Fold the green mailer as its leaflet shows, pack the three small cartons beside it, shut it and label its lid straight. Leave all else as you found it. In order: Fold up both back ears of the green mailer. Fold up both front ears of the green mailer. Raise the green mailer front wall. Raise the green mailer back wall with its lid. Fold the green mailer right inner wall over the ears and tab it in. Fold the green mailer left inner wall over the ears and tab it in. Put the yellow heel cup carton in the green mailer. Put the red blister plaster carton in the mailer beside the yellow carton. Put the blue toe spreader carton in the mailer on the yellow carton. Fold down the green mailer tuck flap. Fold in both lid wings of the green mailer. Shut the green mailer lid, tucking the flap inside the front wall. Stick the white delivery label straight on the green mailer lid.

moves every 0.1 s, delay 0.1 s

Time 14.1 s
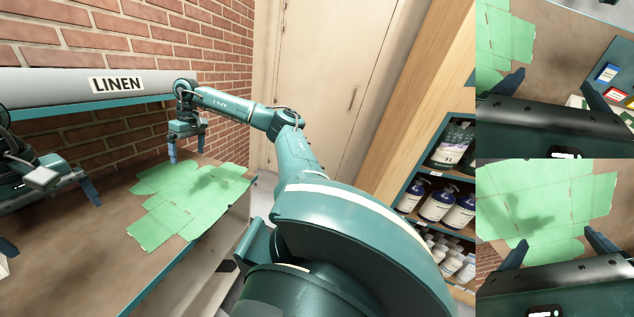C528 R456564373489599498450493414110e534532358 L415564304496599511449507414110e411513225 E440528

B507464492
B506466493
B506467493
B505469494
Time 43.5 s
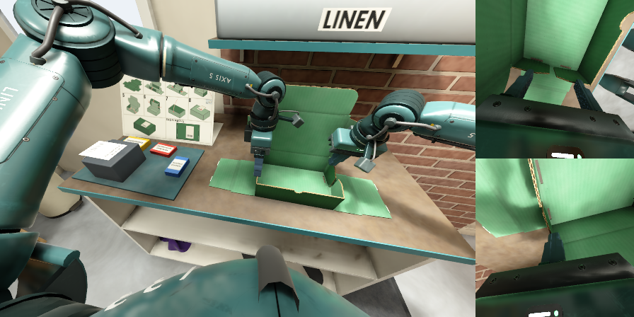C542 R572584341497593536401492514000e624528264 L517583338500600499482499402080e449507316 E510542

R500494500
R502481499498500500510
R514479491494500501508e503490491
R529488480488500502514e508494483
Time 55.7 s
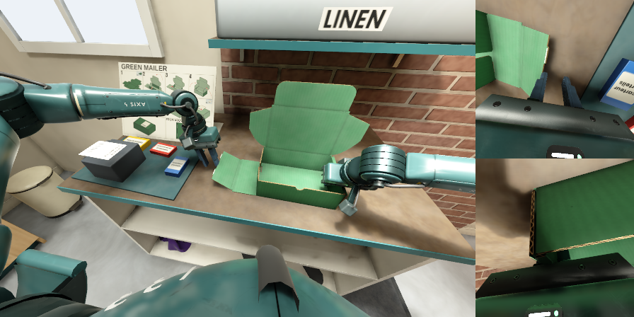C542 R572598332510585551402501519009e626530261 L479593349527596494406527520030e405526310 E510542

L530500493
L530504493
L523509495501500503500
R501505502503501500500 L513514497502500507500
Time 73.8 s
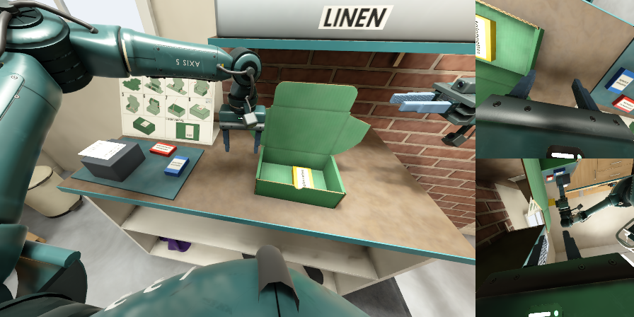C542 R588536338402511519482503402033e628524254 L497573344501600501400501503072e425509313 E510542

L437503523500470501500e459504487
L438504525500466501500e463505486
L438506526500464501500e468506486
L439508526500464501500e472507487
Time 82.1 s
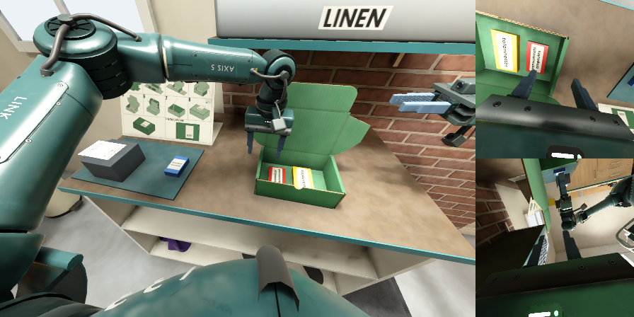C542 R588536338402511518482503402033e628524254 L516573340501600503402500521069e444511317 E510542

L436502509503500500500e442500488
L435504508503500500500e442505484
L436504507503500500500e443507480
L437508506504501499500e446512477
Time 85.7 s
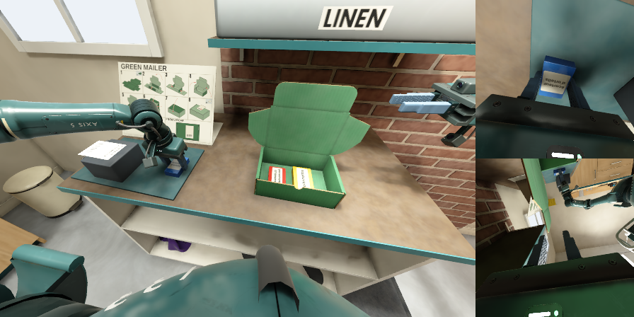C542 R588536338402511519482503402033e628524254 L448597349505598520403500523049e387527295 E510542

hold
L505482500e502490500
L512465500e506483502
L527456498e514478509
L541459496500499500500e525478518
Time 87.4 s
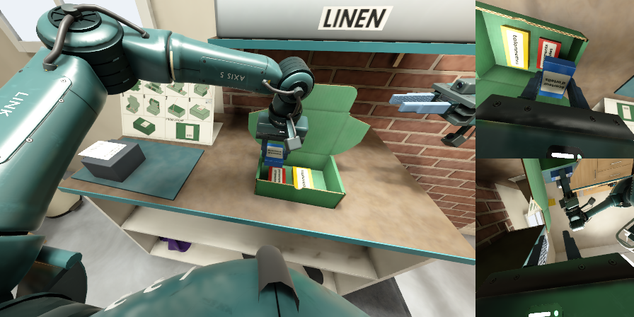C542 R588536338402511519482503402033e628524254 L534575336504598520402500521049e458510315 E510542

L555502490
L543502492
L523500496
L507499499
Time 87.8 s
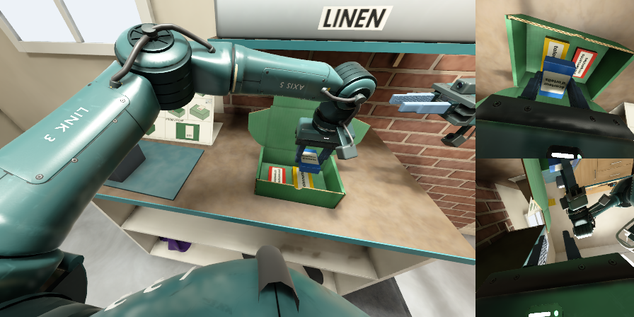C542 R588536338402511519482503402033e628524254 L552575332504598520402500521049e476514311 E510542

hold
hold
hold
hold
L500513501
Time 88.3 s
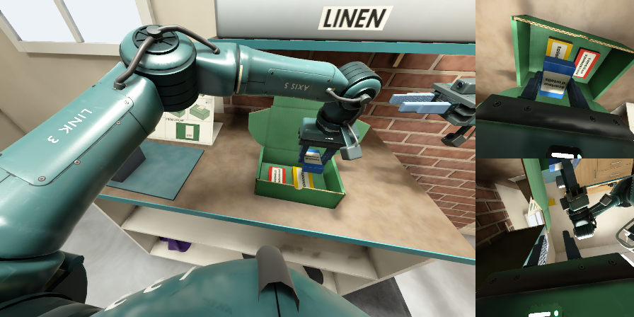C542 R588536338402511519482503402033e628524254 L552575332504598520402500521049e476514311 E510542

L500525501
L500533500
L500532500
L500526499
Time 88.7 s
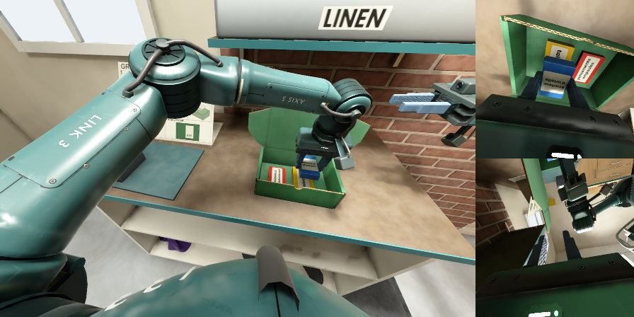C542 R588536338402511519482503402033e628524254 L552584333504598520402500521049e476518312 E510542

L500518499500500500515
L500508500
hold
hold
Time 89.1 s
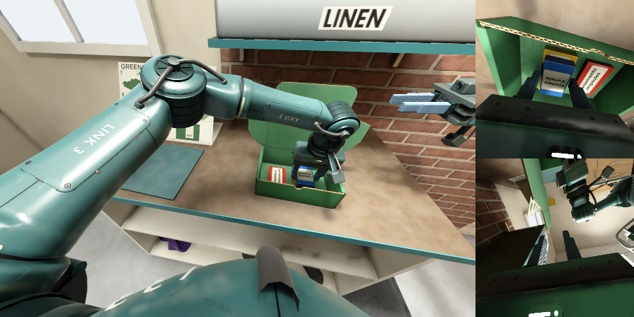C542 R588536338402511519482503402033e628524254 L552592332504598520402500521064e477522313 E510542

hold
hold
L500482500e499488497
L498464500500499500497
L490451501497494498500
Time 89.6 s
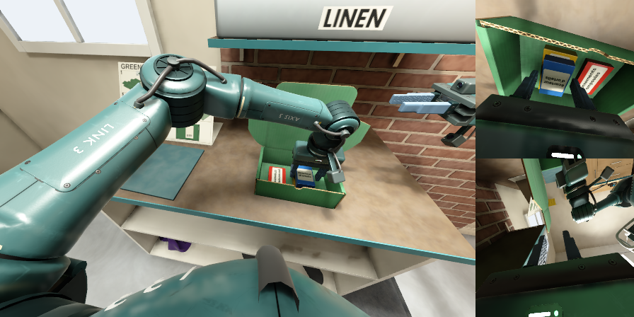C542 R588536338402511519482503402033e628524253 L552587332504598520402500521064e476517312 E510542

R498499501 L480450502493488494493
R490499508499500503500 L465458505489479490493
R481498514498500506500 L454471505485473488493
R477498518498501507500 L449478506482470487493
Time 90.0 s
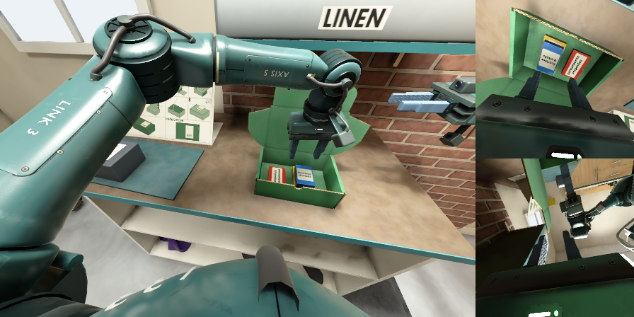C542 R585536340402508518482502402033e627525256 L541568334511599511401511498050e458510316 E510542

R476497518498501507496 L448480507482468486493e429500504
R475497514 L449480507482468486493e430503498
R475499510499500502496 L450479508482468486493e432505492
R475499506500500501500 L454478513482468486500
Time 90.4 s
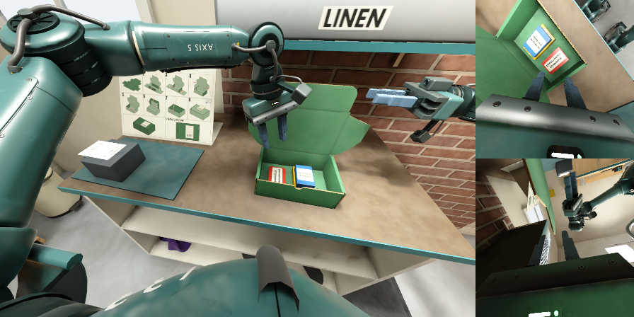C542 R575535346402501519481498402025e625525261 L520559336531595495416524451036e428511315 E510542

R478500505 L461477520482469486500
R486500503 L471478530482469487500
L480479539483470487500
L487481541485473488500
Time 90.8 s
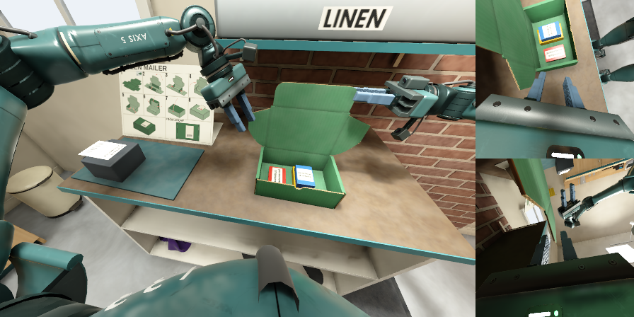C542 R567535348402500519481498402024e624525263 L505550346553584490453520414036e413516312 E510542

R501500500500500500493 L491485536488478490500
L496491522493487495500
L499497508498495498500
R501500499500500500493
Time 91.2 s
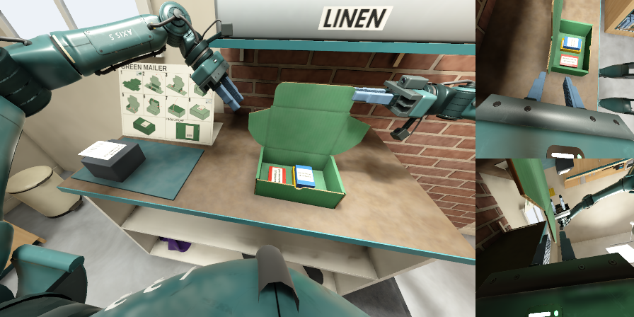C542 R568535348402500519481498402017e624525262 L502545359564576494479510403036e412518312 E510542

hold
R500500500500500500497
hold
R500500500500500500497
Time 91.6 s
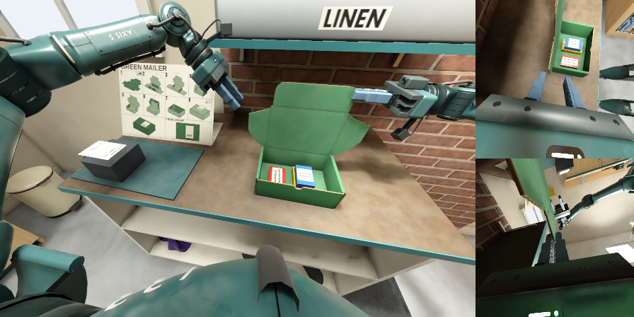C542 R568535348402500519481498402004e624525262 L502545358565576494479511403036e412518312 E510542

hold
hold
R500500500500500500504
hold
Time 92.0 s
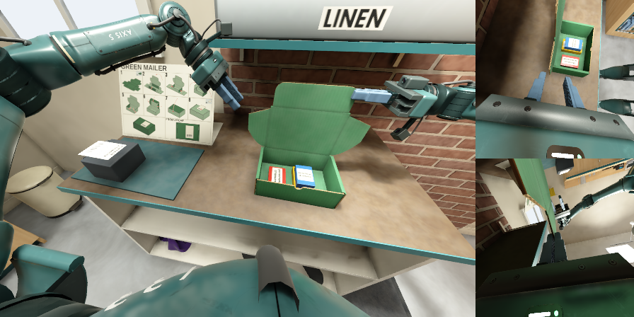C542 R568535348402500519481498402002e624525262 L502545358565576494479511403036e412518312 E510542

hold
hold
hold
R498500491510500498500
R496501481522500496500
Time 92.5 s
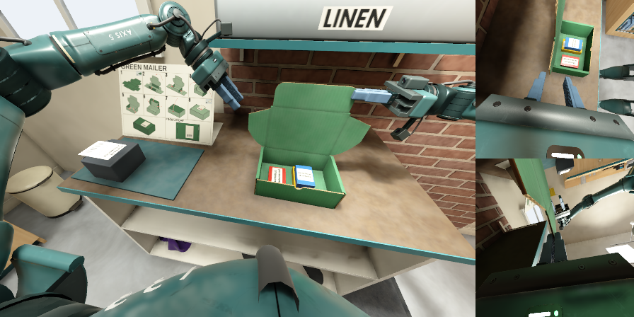C542 R567535347402500519481503402003e625525261 L502545358565576494479511403036e412518312 E510542

R494504471533500493500
R493508466541500491500
R493513465548501490500e514513467
R494518466553501489500e511514471
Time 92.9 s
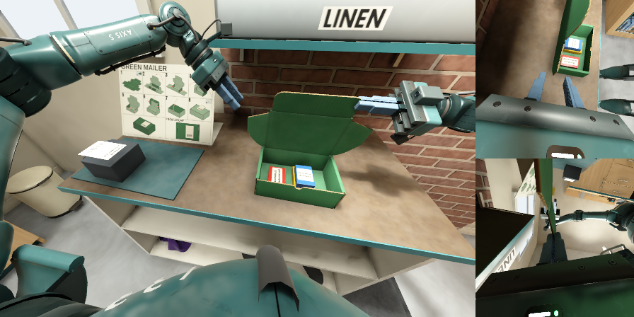C542 R565538334402500519484557419003e631530249 L502545358565576494479511403036e412518312 E510542

R495523471557501488500
R497526478558501487500
R498527485558501487500
R499527492558501487500
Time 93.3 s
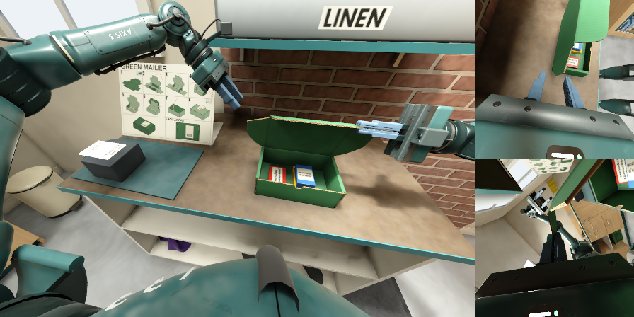C542 R563547324402499519497599488003e634537240 L502544358565576494479511403036e412518312 E510542

R500526498557501487500
R501525502557501487500e499509505
R502521507557501488500e498507508
R503517511555501488500
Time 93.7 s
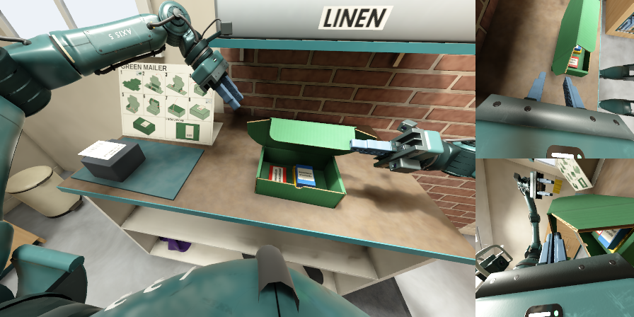C542 R563556324402500519511582556003e634540240 L502544358565576494479511403036e412518312 E510542

R503514514553500489500
R503510515551500489500
R502506513542501492500
R502503509529501495500
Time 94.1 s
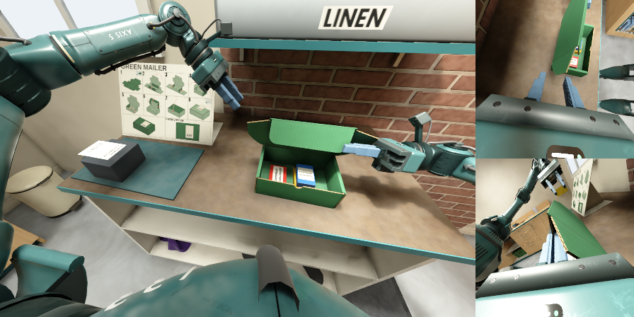C542 R564561330402501519519515597003e632545246 L502544358565576494479511403036e412518312 E510542

R501498503500500501500
R500493499474500506500e501492499
R499490498464500508500e501490500
R500490498467499507500e501490499
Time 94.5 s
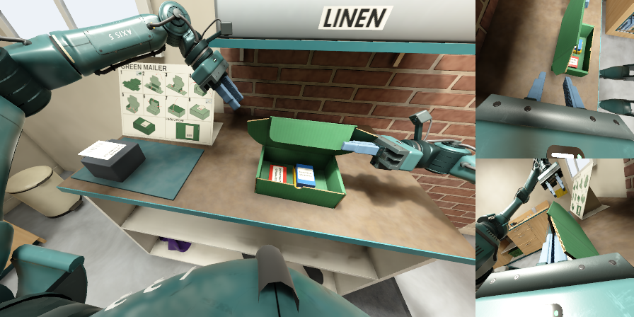C542 R564560331402500519518537591003e632544247 L502544358565576494479511403036e412518312 E510542

R500490499470499506500
R500489500468499506500
R500485502460499508500
R501481503454499510518
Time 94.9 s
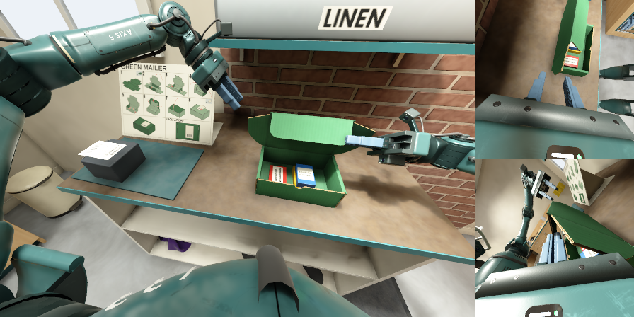C542 R564556330402500519513572568003e632542246 L502545358565576494479511403036e412518312 E510542

R501481503463500508500
R500484502478500505533e499490500
R501487501489500503500
R503490500495500501517
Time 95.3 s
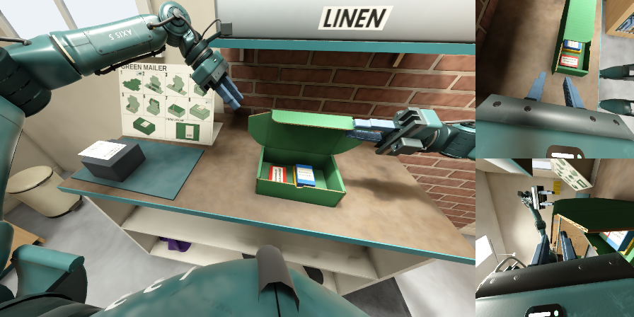C542 R564548332402500519506595529028e632538247 L502544358565576494479511403036e412518312 E510542

R512494498
R522498495
R532500493501499500500
R536500493503498498500
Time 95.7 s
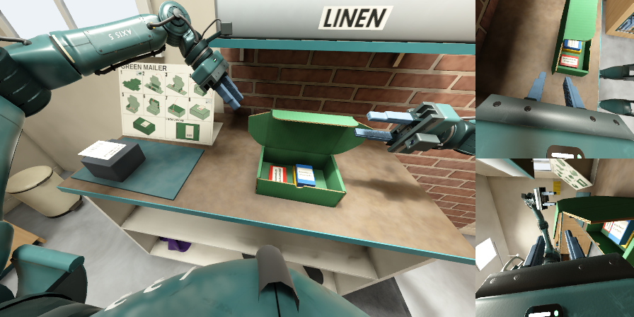C542 R571546330402500519506596527041e633536245 L502544358565576494479511403036e412518312 E510542

R532498496512494489500
R525496500523490480496
R517495504529487474500e492482522
R512496506531486472500e491480521 Le501497500
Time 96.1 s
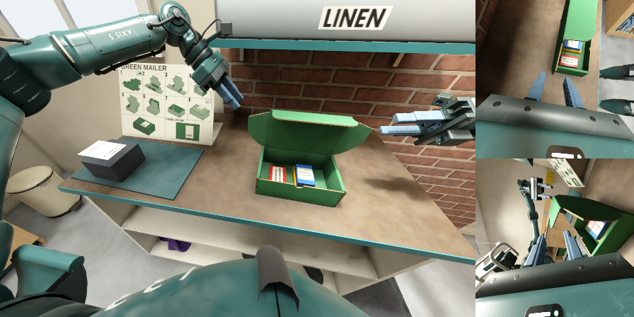C542 R584545330403520509522582553037e631533249 L502544358565576494479511403036e412518312 E510542

R510496507531485471500
R510499508531485471500
R510502510531486471500
R511502512532486472497
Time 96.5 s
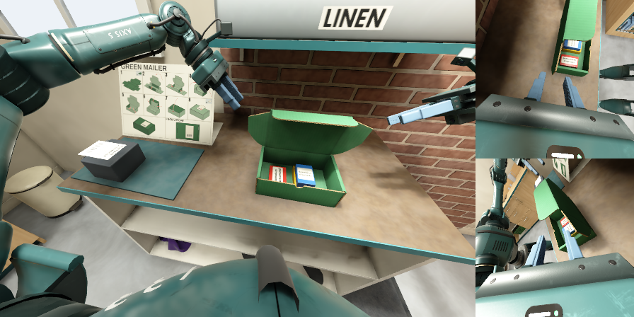C542 R589544333417555507532537587037e628526255 L502544358565576494479511403036e412517311 E510542

R511502513532486472500
R510503513529487473500
R506502508519492482500e501493495
R502501503507497493500e500495497
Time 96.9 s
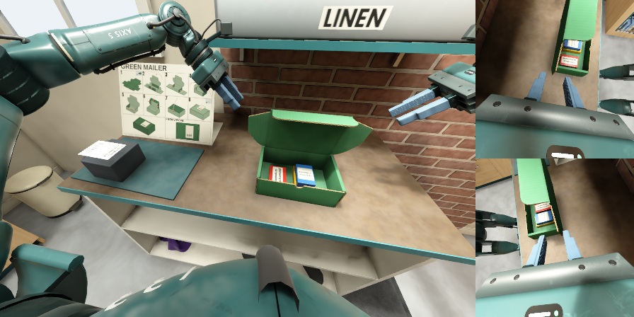C542 R593545338438576520519490598034e628523254 L502544358565576494479511403036e412517312 E510542

hold
hold
hold
hold
R494508503501500500500 L510507497
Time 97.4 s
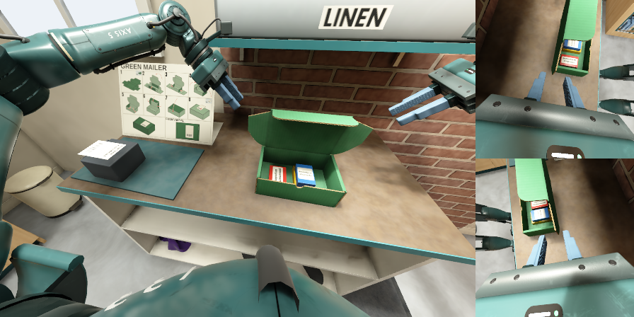C542 R593545338439576520519490598034e628522254 L502544358565576494479511403036e412517312 E510542

R488517507502500500494 L518515495501501500493
R486521507 L521521495
R486520506500500500494 L519521497501500500500
R485518505 L517519498501500500493
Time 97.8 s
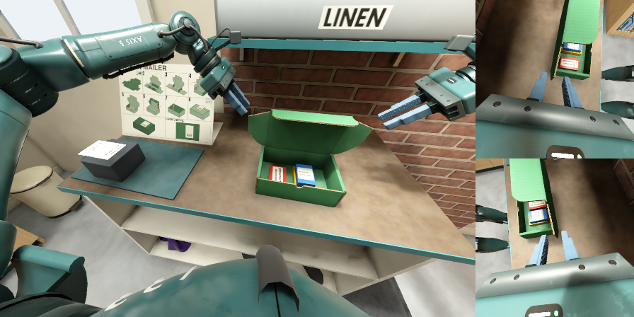C542 R589550340439576521519488597028e628524254 L507549357564576494478512403029e414518313 E510542

R487516505500500500493 L515517499
R492510503 L509511500500500500493
R497503501500500500494
L499500500500500500495
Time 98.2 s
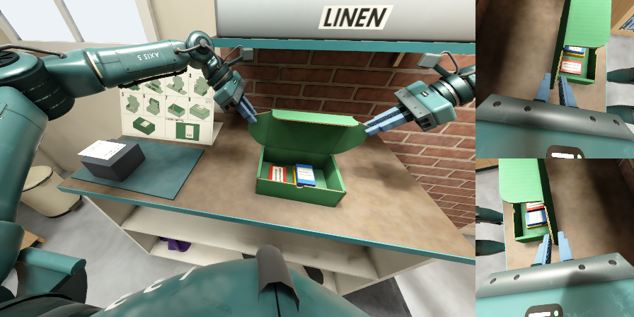C542 R584557342439576521518488598011e627526256 L514556356564576495478512403014e418521315 E510542

R500499500500500500497
R501500500 L500500500500500500497
hold
L500500499500500500497
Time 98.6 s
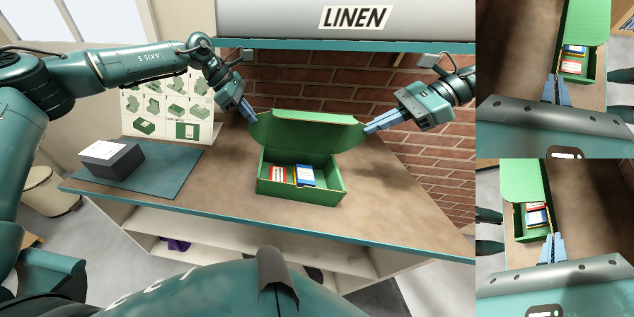C542 R584557342439576521518488598003e628526256 L514556357565576495478512403003e418521315 E510542

R500500500500500500497
hold
L500500500500500500504
R500500500500500500504
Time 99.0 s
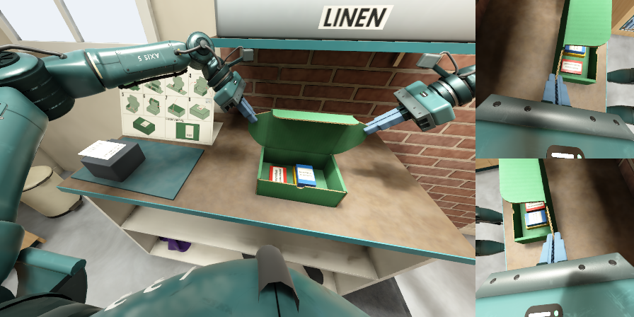C542 R584557342439576521518488598002e628526256 L514556356565576495478512403002e418521315 E510542

hold
hold
hold
hold
R499501495500512502490 L499501495499488498490
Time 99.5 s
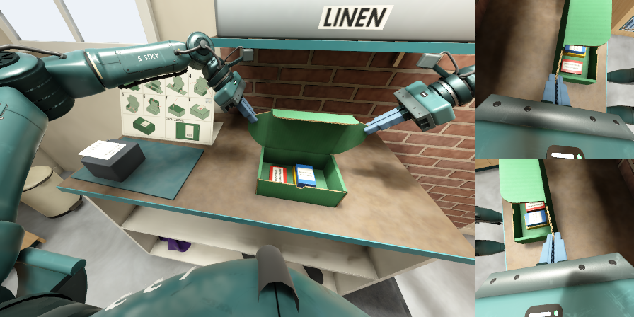C542 R584557342439576521518488598003e628526256 L514556356565576495478512403002e418521315 E510542

R497501491500525503500 L499501491499476497500e479482486
R495502488500530503500 L500502488499471497500e480471481
R494502490499529503500e509499466 L501502489499471497500
R493503491499528503500e506499472 L502502489499471497500
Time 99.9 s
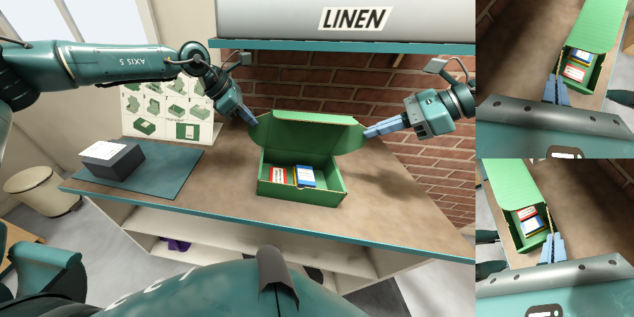C542 R582557338448573544554488583002e633527242 L514557353566573519516512402002e410511309 E510542

R493503491499528503500e504500478 L503502489499472497500
R492503493499527504500e502500485 L504501490499473498500
R492503495498525504500 L505502491498475498500e523467488
R491503495498524503500 L506502492498475498500e520485498
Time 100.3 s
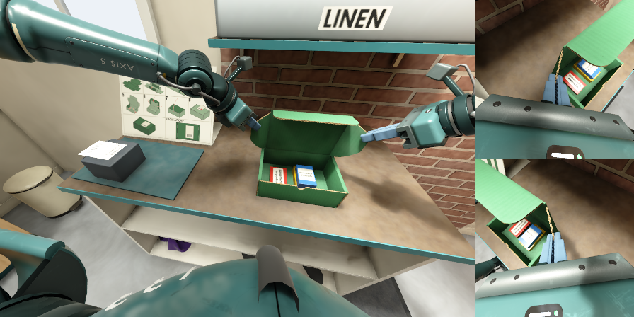C542 R579557335465570562582490557002e634527234 L515557348557570543552509415002e416494301 E510542

R491504495498525503500 L507502493498475498500e518499508
R491504496498526503500 L508502493498474498500e521507514
R490504497498529504500e495491521 L510502494498471497500e530508516
R488505498498533504500e492492533 L512502494498467497500e543500513
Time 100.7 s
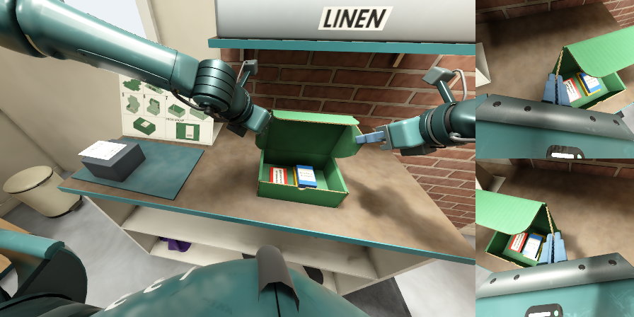C542 R576557334484568571596493527002e633525235 L517557345543568559577506436002e422494304 E510542

R489505499498532504500e489494540 L514501494498468497510e551494507
R493504499498520503500e491497529 L517501494498477498506e545495503
R498504500498508502500 L520501495499487498505e535498501
L519500498
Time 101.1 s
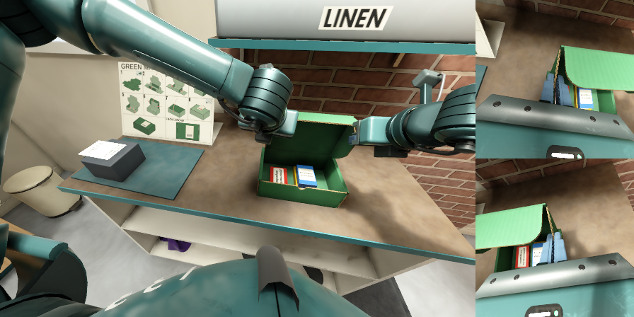C542 R572557333507567574600498492002e630522248 L524558342520568571596501472012e443493307 E510542

L518500500499499500503
L515500501499500500500
L511500501500500500493
R500504500497502501500 L500501499500503500500
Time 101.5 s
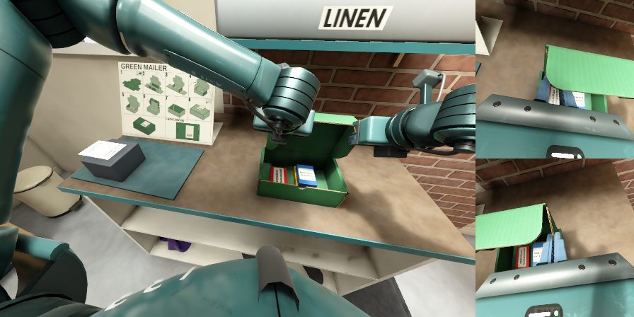C542 R572557333507567574600499492002e630522248 L529557343519568571597501474017e449493307 E510542

R497504501498504501510 L489501498499505500491
R490503502498503501506 L482501499499505500493
R485503504498502501508 L482500502500504500495
R484501506498501500500 L487500502
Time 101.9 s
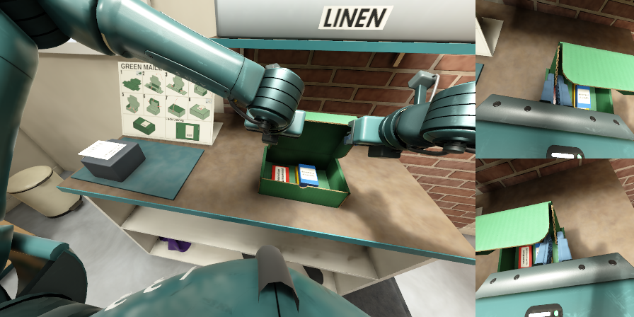C542 R569558333510567573599500486009e628520252 L523558343522568570595501469003e441493307 E510542

R484501507498500500508 L493499501
R486500507 L497499501
R491500506500499500493 L499499501500501500500
R500501500500497500500 L500499500500503500500
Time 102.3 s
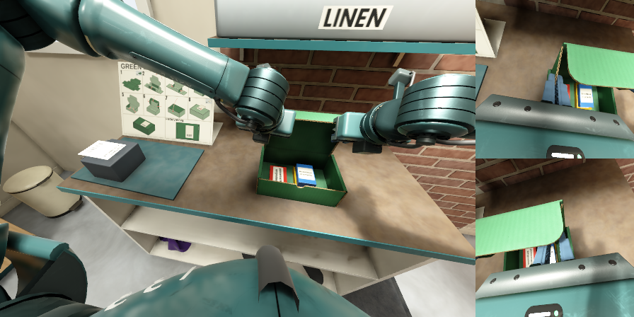C542 R564558336511568572599499486017e625518258 L521558343522568569595501468003e438494307 E510542

R511501493500493500485 L500500500500504501500
R519501491500489499500 L499500500501507501500e491499498
R521500493500486499506 L498499501501510501510
R519500496500481498500 L496499502500517501500
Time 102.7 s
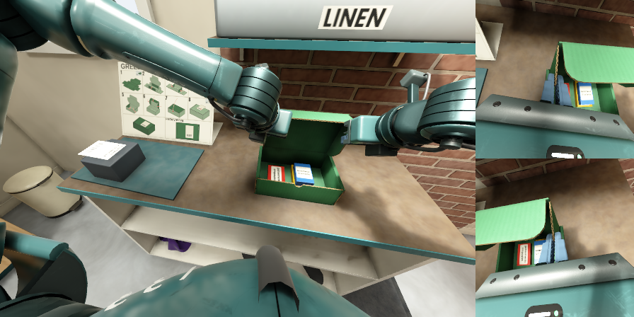C542 R570558333502568573600498499006e630523248 L520558344527568568592503460008e434494307 E510542

R518499499500478498513 L493499503500521502511
R514496498500480498500 L491497501500519502500
R509491494500485498508 L491493498501515502507
R507485487500489498500 L489486492501511502500e477496489
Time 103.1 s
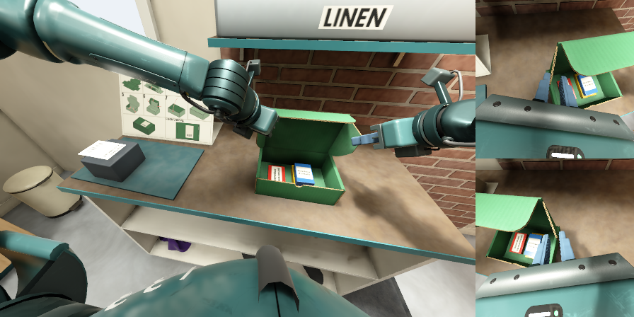C542 R576557332486569571597495524023e633528238 L517557344541569560580505440023e424497306 E510542

R506482485500490497508 L488482489501510503508e479491485
R503485492500481493500 L493485495502518507500e483492486
R501492503500471488500 L500492503504528511500e488502495
R500495511501466486508 L504495510506534513508e491511503
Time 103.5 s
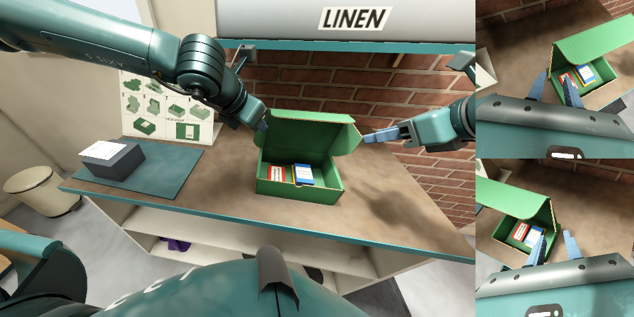C542 R578551329474571565585486550035e634529232 L514550342550572549558515420035e415495301 E510542

R501496511501465486500e497490516 L505496510506536513500e493524513
R501496510501464485508 L504497509506536513508e496537522
R501496511501461484500 L503497510506539515500e503543526
R501497512501459483507 L502498512507542516508e514532522
